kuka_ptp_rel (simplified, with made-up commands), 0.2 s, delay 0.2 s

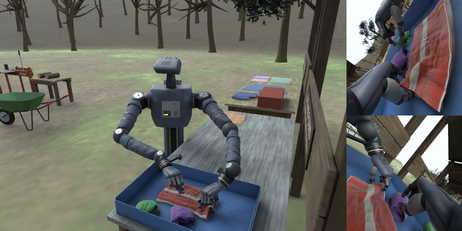R joints 65 15 -86 76 -10 -31 82, 692 89 893, 54 32 -77, 66 40 63, 5, tips 15 32 124, 16 61 126, 6 43 75, -10 40 66, -22 39 60. L joints 70 29 -78 39 127 -48 -97, 738 215 832, 39 -10 -92, -22 96 -19, 27, tips 15 -17 124, 15 -76 125, 6 -43 74, -10 -40 66, -21 -39 60. Torso joints 665. Base. Camera 1608 132 1616, -94 -7 -34, -7 100 -2

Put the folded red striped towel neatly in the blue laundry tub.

R: GRIP(5.9)
L: PTP_REL {A1 0.08, A2 0.36, A3 -0.26, A4 0.44, A5 -0.40, A6 0.01, A7 0.35}
L: GRIP(26.5)
